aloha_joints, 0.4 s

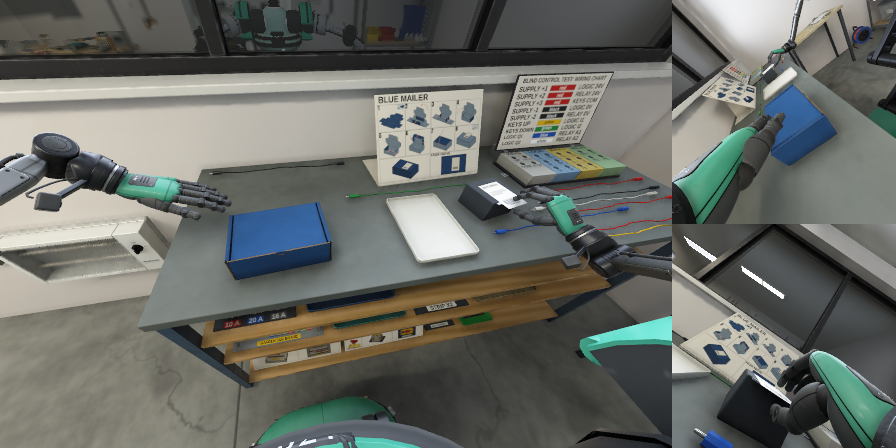R joints 59 75 -110 45 70 69 40, 491 -641 79, 85 14 -51, 50 9 86, 25, tips 15 27 124, 21 67 125, 4 68 125, -12 68 122, -28 70 109. L joints 74 51 -68 68 119 -78 -77, 545 249 116, 1 -13 -99, -6 99 -13, 30, tips 56 -104 75, 27 -143 97, 4 -154 102, -18 -145 98, -40 -123 85. Torso joints 290. Base. Head -12 41. Camera 116 -17 496, 68 -15 -72, -20 -98 2
[1.288, 0.898, -1.179, 1.195, 2.075, -1.364, -1.338, 0.31, 0.056, -0.104, 0.075, 0.027, -0.143, 0.097, 0.004, -0.154, 0.102, -0.018, -0.145, 0.098, -0.040, -0.123, 0.085, 1.037, 1.315, -1.925, 0.780, 1.218, 1.207, 0.698, 0.26, 0.015, 0.027, 0.124, 0.021, 0.067, 0.125, 0.004, 0.068, 0.125, -0.012, 0.068, 0.122, -0.028, 0.070, 0.109, 0.290, 0.000, 0.000, 0.000, -0.201, 0.720]

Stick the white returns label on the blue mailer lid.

[1.288, 0.898, -1.179, 1.195, 2.075, -1.364, -1.338, 0.31, 0.056, -0.104, 0.075, 0.027, -0.143, 0.097, 0.004, -0.153, 0.102, -0.018, -0.144, 0.098, -0.040, -0.123, 0.085, 1.037, 1.315, -1.926, 0.781, 1.219, 1.207, 0.698, 0.11, 0.015, 0.034, 0.124, 0.021, 0.057, 0.126, 0.004, 0.060, 0.125, -0.012, 0.059, 0.122, -0.028, 0.061, 0.109, 0.290, 0.000, 0.000, 0.000, -0.200, 0.720]
